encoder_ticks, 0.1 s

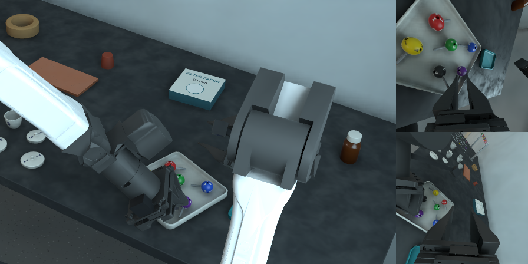R joints 0 24 121 -12 38 99, 490 -143 144, 46 78 -42, 75 -10 65, 38. L joints 50 40 100 2 80 -109, 427 -120 28, 26 -58 -77, 21 -75 63, 18. Camera -386 -380 852, 76 22 -61, 34 -94 8
2043,2316,3425,1909,2483,3173,38,2618,2499,3187,2072,2961,811,18

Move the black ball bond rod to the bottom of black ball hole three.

2043,2316,3425,1909,2483,3173,37,2618,2499,3187,2072,2961,811,18
